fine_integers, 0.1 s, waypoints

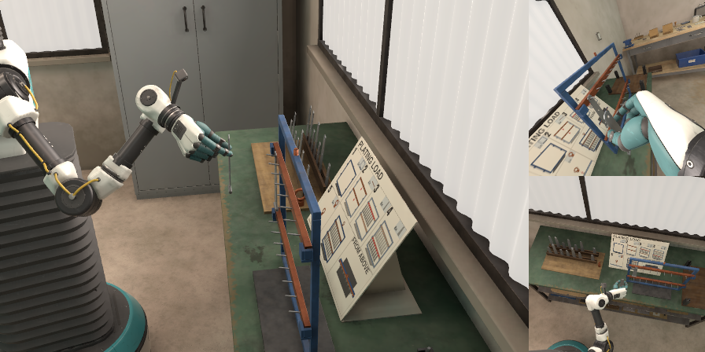R 517 -531 1105, 81 -22 -55, -25 -97 1, 8, tips 15 30 124, 15 63 126, 7 44 67, -10 42 59, -22 41 54. Base. Camera 210 -1646 1681, 29 82 -49, 93 -35 -3
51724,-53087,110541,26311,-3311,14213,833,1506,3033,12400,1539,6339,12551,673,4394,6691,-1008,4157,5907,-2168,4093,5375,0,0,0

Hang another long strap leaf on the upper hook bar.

51941,-53678,110501,26355,-3339,14161,0,1662,3628,12345,1608,5795,12420,665,4392,6679,-948,4013,6019,-2124,4091,5365,-73,-18,0
